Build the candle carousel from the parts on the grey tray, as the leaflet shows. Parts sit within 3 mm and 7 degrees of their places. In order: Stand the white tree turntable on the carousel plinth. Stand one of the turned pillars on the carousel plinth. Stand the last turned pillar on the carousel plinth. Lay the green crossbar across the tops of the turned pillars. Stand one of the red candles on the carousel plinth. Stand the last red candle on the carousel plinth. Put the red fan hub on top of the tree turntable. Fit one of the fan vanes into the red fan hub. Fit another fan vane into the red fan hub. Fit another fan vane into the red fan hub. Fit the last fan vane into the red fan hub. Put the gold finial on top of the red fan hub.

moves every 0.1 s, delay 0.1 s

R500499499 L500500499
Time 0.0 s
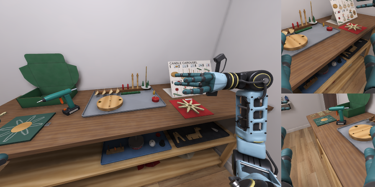C526 R539530332401507513514515598112t519434631i519566631m481566631r481434631e597596293 L436532276557507582582501443112t519566631i519434631m481434631r481566631e392601216 E473526

L500494499
L500484499
L500469498
L500455498
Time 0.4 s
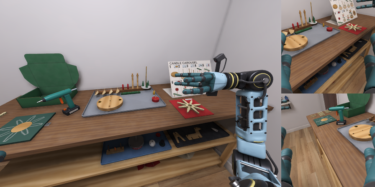C526 R539530332401507513514515598112t519434631i519566631m481566631r481434631e597596293 L437529276557507582582501443112t519566631i519434631m481434631r481566631e391600217 E473526

L500444498
L500438498e480438517
L500442498e487442517
L500451498
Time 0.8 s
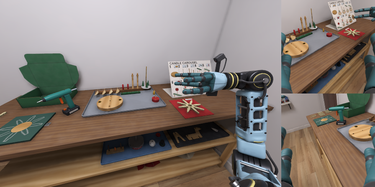C526 R539530332401507513514515598112t519434631i519566631m481566631r481434631e597596293 L437513276557508582582501443112t519566631i519434631m481434631r481566631e383583221 E473526

L500466498
L500480498
hold
hold
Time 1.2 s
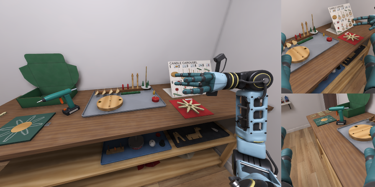C526 R539530332401507513514515598112t519434631i519566631m481566631r481434631e597596293 L437502276557508582582501443112t519566631i519434631m481434631r481566631e381570225 E473526

hold
L500500499
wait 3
L500500498
hold
hold
R500498498t500501500i500499500m500499500r500501500
R500491498t500512500i500488500m500488500r500512500
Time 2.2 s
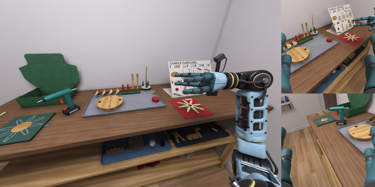C526 R539530332401507513514515598112t519434631i519566631m481566631r481434631e597596293 L437502276557507582582501443112t519566631i519434631m481434631r481566631e381570225 E473526

R500482499
R500467499t500511499i500489499m500489499r500511499
R500455499t500511499i500490499m500490499r500510499
R500444498t500512500i500489500m500489500r500511500
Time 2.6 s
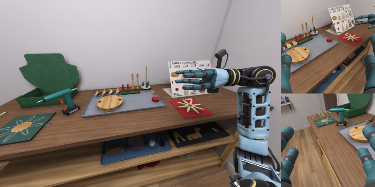C526 R539526332401507513514516598092t519446631i519554631m481554631r481446631e599592295 L437502276557507582582501443112t519566631i519434631m481434631r481566631e381570225 E473526

R500439498t500513500i500488500m500488500r500512500
R500435498t500513500i500488500m500488500r500512500
R500434498t500512500i500488500m500488500r500512500
R500435498t500512500i500488500m500488500r500512500
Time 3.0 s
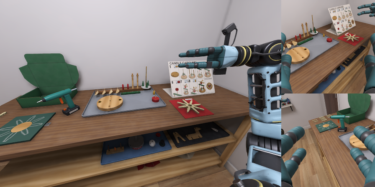C526 R539508332401508512513516598063t519462631i519541631m481541631r481459631e605573296 L437502276557507582582501443112t519566631i519434631m481434631r481566631e381570225 E473526

R501439499t500512500i500488500m500488500r500512500
R501448499t500505500i500488500m500488500r500512500
R500459499t500505500i500495500m500495500r500505500
R499474499t500503500i500495500m500495500r500505500
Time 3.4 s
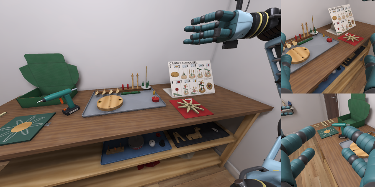C526 R539489331401508512514516598036t519476631i519527631m481527631r481473631e610550288 L437502276557507582582501443112t519566631i519434631m481434631r481566631e381570225 E473526

Rt500503499i500495499m500495499r500505499
Rt500509498i500485496m500485496r500515496
Rt500503500i500495499m500495499r500505499
Rt500507498i500490497m500490497r500510497
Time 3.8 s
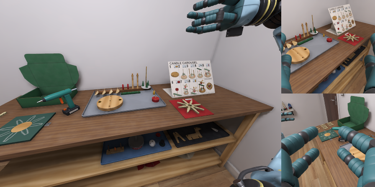C526 R539483332401507513514515598023t519481630i519519630m481519630r481480630e610542285 L437502276557507582582501443112t519566631i519434631m481434631r481566631e381570225 E473526

Rt500496501i500505502m500505502r500495502
Ri500506502m500506502r500494502
hold
R500499498
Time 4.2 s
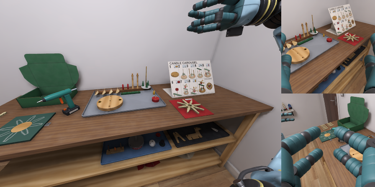C526 R539483332401507513514515598020t519481630i519518630m481518630r481482630e610542285 L437502276557507582582501443112t519566631i519434631m481434631r481566631e381570225 E473526

R501499497
hold
hold
hold
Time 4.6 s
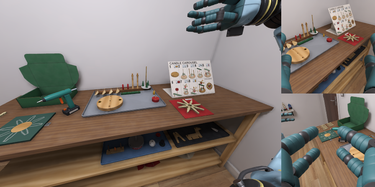C526 R539483331401507513514516598025t519479631i519521631m481521631r481479631e610542285 L437502276557507582582501443112t519566631i519434631m481434631r481566631e381570225 E473526

hold
R499499499 L500499498
R499496499e499498503 L500496498e500497500
R500491499e499493503 L500491498e500492500
R500486499e500488502 L500486499e500487500
R500481498e500482501 L500481499e500482500
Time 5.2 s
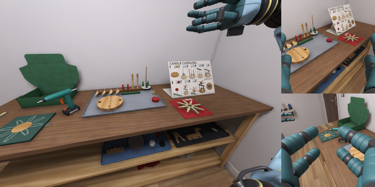C526 R539483331401507513514515598025t519479631i519521631m481521631r481479631e610543286 L437502276557507582582501443112t519566631i519434631m481434631r481566631e381570225 E473526

R500476498e500477500 L500476499e500477500
R500471498e499471499 L500471499e500472500
R500466499e499465498 L500466499e500468501
R500466499e499466498 L499466498e500468501
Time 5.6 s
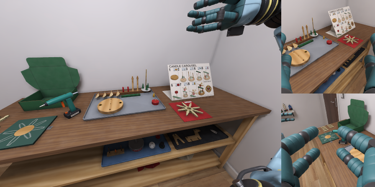C526 R539483331401507513514515598025t519479631i519521631m481521631r481479631e610543286 L437501276557507582582501443112t519566631i519434631m481434631r481566631e381569225 E473526

R500467499e499467499 L499467498e500469501
R500469499e500470500 L500470498e500471500
R500470498e500471500 L500471499e500472500
R500470498e500471500 L500471499e500472500
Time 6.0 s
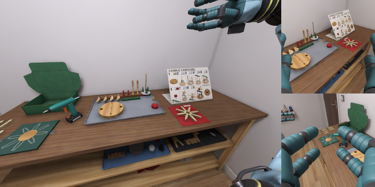C526 R539481331401507513514515598025t519479631i519521631m481521631r481479631e610541285 L436500276557507582582501443112t519566631i519434631m481434631r481566631e381568225 E473526

R500470498e500471500 L500470498e500471500
R500471498e500472500 L500471498e500472500
R500472499e500473500 L500472498e500473500
R500473499e500474500 L500473499e500474500
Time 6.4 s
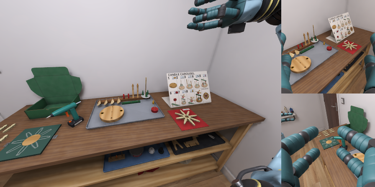C526 R539481331401507513514515598025t519479631i519521631m481521631r481479631e610541285 L436500276557507582582501443112t519566631i519434631m481434631r481566631e381568225 E473526

R499473499e500473500 L500473499e500474500
R499471498e500471500 L500471499e500473500
R500471498e500472500 L500471498e500473500
R500472498e500472500 L500472498e500473500
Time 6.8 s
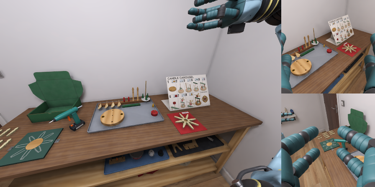C526 R539481331401507513514515598025t519479631i519521631m481521631r481479631e610541285 L437500276557507582582501443112t519566631i519434631m481434631r481566631e381568225 E473526

R500473498e500473500 L500473498e500474500
R500473498e500473500 L500473499e500474500
R500473498e500474501 L500473499e500474500
R500472498e500472500 L500472498e500473500
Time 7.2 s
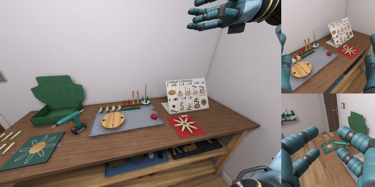C526 R539481331401507513514515598025t519479631i519521631m481521631r481479631e610541285 L437500276557507582582501443112t519566631i519434631m481434631r481566631e381568225 E473526

R500472499e500473501 L500473498e500474500
R500470499e500470500 L500470498e500472500
R500470499e500470500 L500470498e500471500
R500469498e500469500 L500469499e500470500
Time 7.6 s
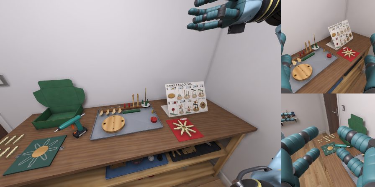C526 R539481331401507513514515598025t519479631i519521631m481521631r481479631e610541285 L437500276557507582582501443112t519566631i519434631m481434631r481566631e381568225 E473526

R500469498e500469500 L500469498e500471500
R500468498e500469500 L500469498e500470500
R500469498e500469500 L500469498e500470500
R500469498e500470500 L500469499e500471500
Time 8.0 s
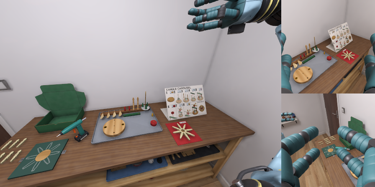C526 R539481331401507513514515598025t519479631i519521631m481521631r481479631e610541285 L437500276557507582582501443112t519566631i519434631m481434631r481566631e381568225 E473526

R500470498e500470501 L500470499e500471500
R500471498e500473502 L500472498e500473499
R500475498e501477503 L500476498e500477498
R500480499e501482502 L499481498e500482499
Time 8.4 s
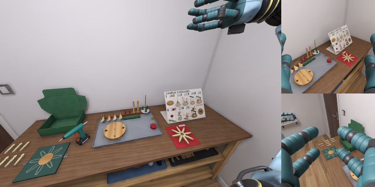C526 R539482331401507513514515598025t519479631i519521631m481521631r481479631e610541285 L437500276557507582582501443112t519566631i519434631m481434631r481566631e381568225 E473526

R500486499e501487501 L499486498e500487499
L500492499
R499495498
hold
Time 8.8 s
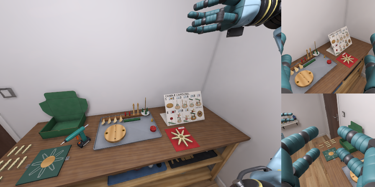C526 R539483331401507513514515598025t519479631i519521631m481521631r481479631e610543286 L436502276557507582582501443112t519566631i519434631m481434631r481566631e381570225 E473526

L500498498
hold
hold
hold
B502500502
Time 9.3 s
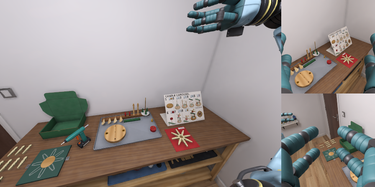C526 R539483331401507513514515598025t519479631i519521631m481521631r481479631e610543286 L437502276557507582582501443112t519566631i519434631m481434631r481566631e381570225 E473526

B508501508
B518502519
B529503531
B538504542
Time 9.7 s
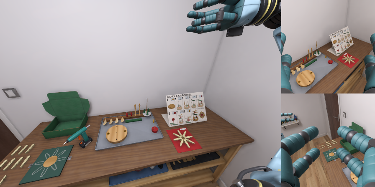C526 R539483331401507513514515598025t519479631i519521631m481521631r481479631e609543287 L436502276557507582582501443112t519566631i519434631m481434631r481566631e380570226 E473526

B546506550
B552507556
B556508560
B557508562
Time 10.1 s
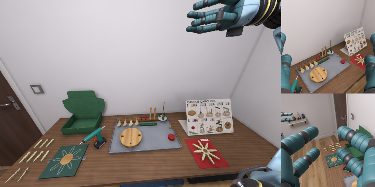C526 R539483331401507513514516598025t519479631i519521631m481521631r481479631e609543286 L436502276557507582582501443112t519566631i519434631m481434631r481566631e381570225 E473526

B556508562
B554507559
B549507553
B542506545
